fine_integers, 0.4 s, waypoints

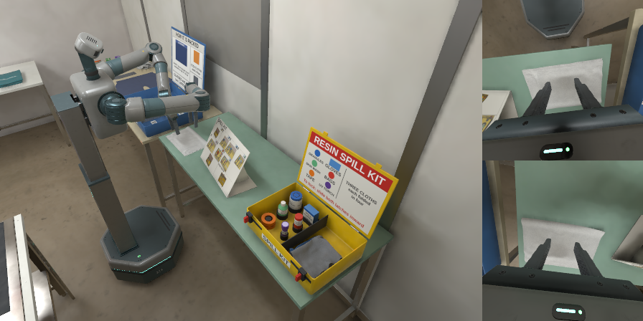R 575 21 977, -9 0 -100, 1 -100 0, 60. L 438 20 977, 9 0 -100, -1 100 0, 60. Base. Camera -177 -1665 2094, 43 65 -63, 81 -58 -4
57513,2073,97712,31358,121,-1403,6043,43812,1963,97706,-116,30528,-52,6043,0,0,0

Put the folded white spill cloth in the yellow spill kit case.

57729,2217,87369,31360,130,-1398,6043,44445,2088,87396,9,30554,75,6043,0,8,1
